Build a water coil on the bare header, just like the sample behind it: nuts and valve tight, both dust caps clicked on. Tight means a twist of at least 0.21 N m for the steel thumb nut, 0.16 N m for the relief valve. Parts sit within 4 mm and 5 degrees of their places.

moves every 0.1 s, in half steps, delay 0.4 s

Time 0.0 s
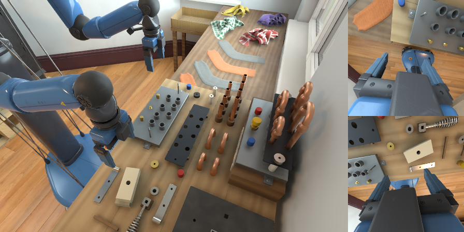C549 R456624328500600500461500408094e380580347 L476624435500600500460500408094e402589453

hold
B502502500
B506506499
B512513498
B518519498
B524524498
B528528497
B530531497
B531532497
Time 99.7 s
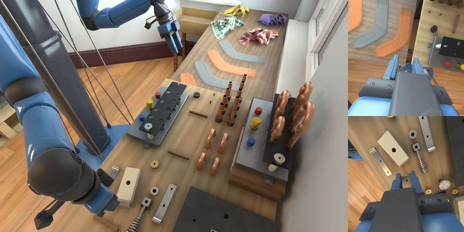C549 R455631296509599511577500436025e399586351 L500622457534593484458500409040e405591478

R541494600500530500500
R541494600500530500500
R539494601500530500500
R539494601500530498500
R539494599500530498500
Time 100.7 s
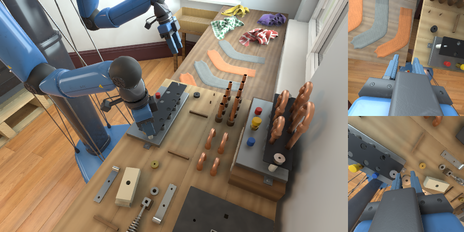C549 R476628351511599502529499404025e396591372 L500622457534593484458500409040e405591478

R539494599500530498500
R539494597501530496500
R539492597501530496500
R539496597500530498500
R537500597501528496500
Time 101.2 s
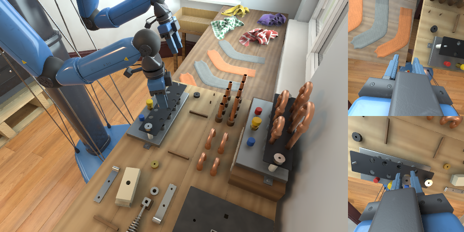C549 R487626379513599498499498400025e402590378 L500622457534593484458500409040e405591478

R533510584501526496500
R526520567501522496500
R516530541502516498500
R507532517502510498500
R501522504
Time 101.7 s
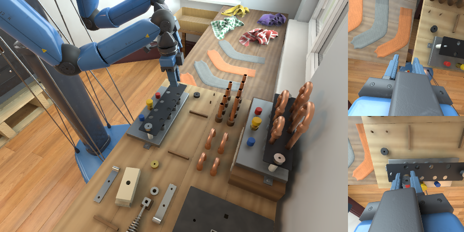C549 R497625406514599494471498404025e414585388 L500622457534593485458500409040e404591478

R498510500
R500504500
R500502500
hold
hold
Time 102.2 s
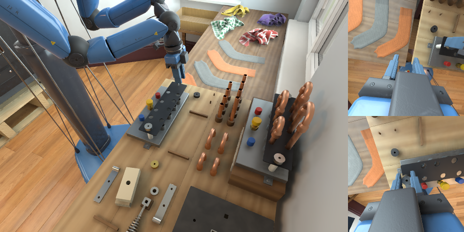C549 R501632416515599492458499409025e418582393 L500622457534593484458500409040e404591478

hold
R498502498
R498506500
R498514500
R498522500
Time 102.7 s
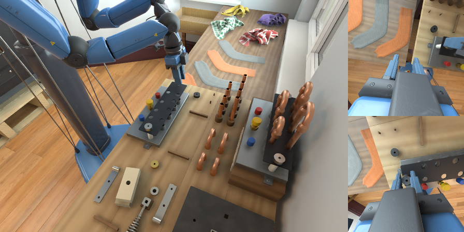C549 R501633416515599492459499409025e418582393 L500622458534593484458500409040e405591478

R500516500
hold
hold
R500502500500500500514
R500502500500500500511
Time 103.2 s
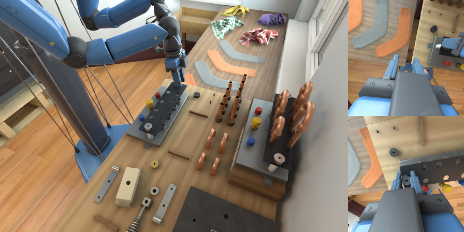C549 R501636416516599493459500409025e417582393 L500622457534593484458500409040e405591478

hold
hold
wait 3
R498500500
hold
hold
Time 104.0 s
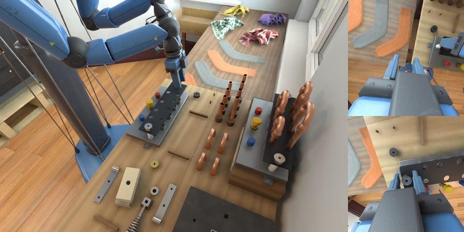C549 R501637416515599493459500409036e417582393 L500622457534593484458500409040e404591478

hold
R500482498498486502508
R497466493495470503500 L500498500500498500504
R489462482493454507500 L499486496495486503500
R483468469493440509500 L498476488491472509500
R478476458493434509500 L500480474488454514500
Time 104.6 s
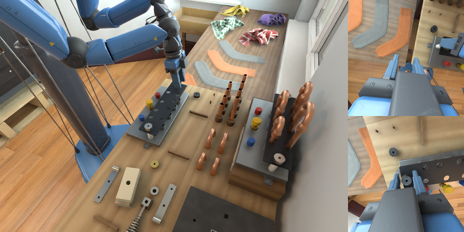C549 R501636416515599493460499408036e417582393 L500622457534593484458500409040e405591478

R475486452493432509500 L500492462485440518500
R476490450493430509500 L501498458485434518500
R475494452493430509500 L499502457485432518500
R477496452495432507500 L499504457485432518500
R475500452495432507500 L499504457485430518500
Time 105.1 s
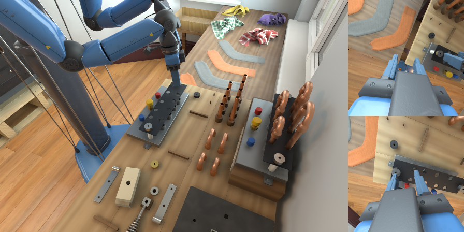C549 R497628408513599494511492401044e415584390 L500618453531594486485491402044e408592479

R475500452495432507500 L499506457487430518500
R475500452495430507500 L499508457489430517500
R475500452495430507500 L501508456490430515500
R475502452495432505500 L501508458492430515500
R475500452497432506500 L499508457494430515500
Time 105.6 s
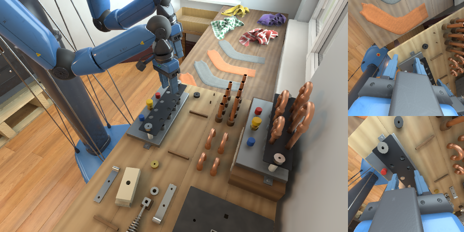C549 R490627395509599496570490429044e409587384 L499619442522597490550480415044e418593477

R473500451497430506500 L498510459494430513500
R475500452497430506500 L498512459494428511500
R475502452497430506500 L498514459496428514500
R475502452497430506500 L500516462498430512500
R475502452499430506500 L500518464500432510500
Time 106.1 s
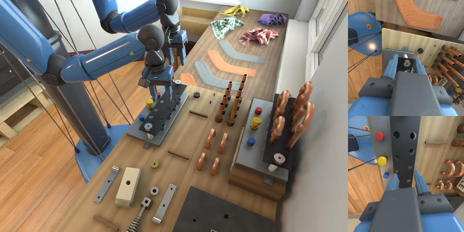C549 R484627381506600497599494487044e404589379 L499622430513599495593486467044e428593472

R475504452499432506500 L499522469500438510500
R475506452499434504500 L499524480501446508500
R478506458500440502500 L500520488501458504500
R483508467500448502500 L499516496500470502500
R487512478500460502500 L498512500500484502500
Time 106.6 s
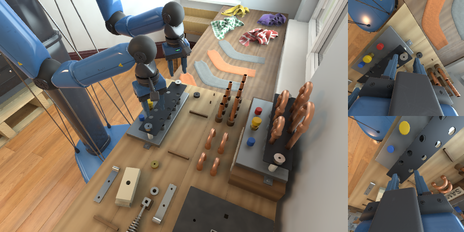C549 R477627368502600499586498552044e399590376 L499626419504600499595497532044e435592466

R492514487500472502500
R495510493500486502500 L500502500
R498506498 L500502500
R500504500 L500502500
hold
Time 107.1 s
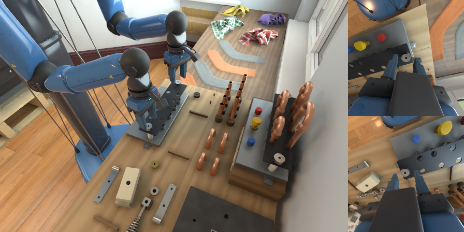C549 R472630358501600500552500586044e396591374 L499631417500600500581500558044e437591464

hold
hold
R502510502 L500510500
R502522502500498500500 L502522500
R500526500 L502524500
R500522500 L500522500
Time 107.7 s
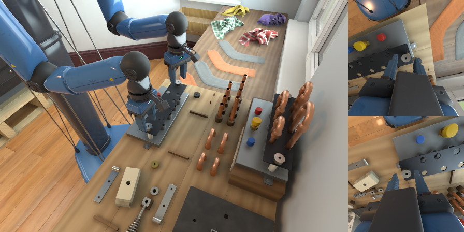C549 R472632358500600500549500587044e396591374 L499632417500600500581500558044e437591464

R500512500
L498504502
R498500500
R498500500500500500460 L500500500498500500460
R500500500500500500460 L500498500498500500460
